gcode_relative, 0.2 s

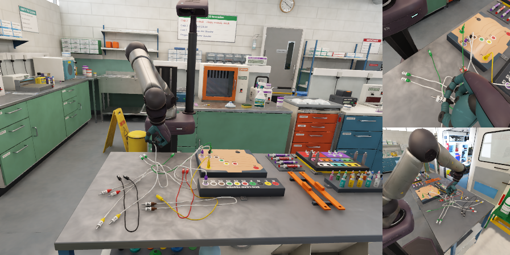R 482 -38 140, -18 -53 -83, -40 81 -43, 1, tips 18 34 106, 20 55 108, 7 45 63, -10 43 56, -22 42 50. Base. Camera 1384 43 506, -95 9 -30, 7 100 5

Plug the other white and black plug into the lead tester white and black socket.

G91 G1 X17.1 Y28.8 Z9.3 A-1.8 B-5.7 C-12.0 S0.0
